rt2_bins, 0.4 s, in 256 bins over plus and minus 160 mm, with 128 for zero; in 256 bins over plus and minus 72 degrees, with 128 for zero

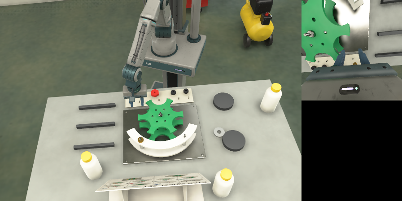R 545 20 124, 1 0 -100, 38 -92 0, 42. Base. Camera 1306 450 1259, -56 -26 -79, -34 94 -7

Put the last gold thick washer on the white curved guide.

0 66 98 109 128 129 127 158 128 128 128
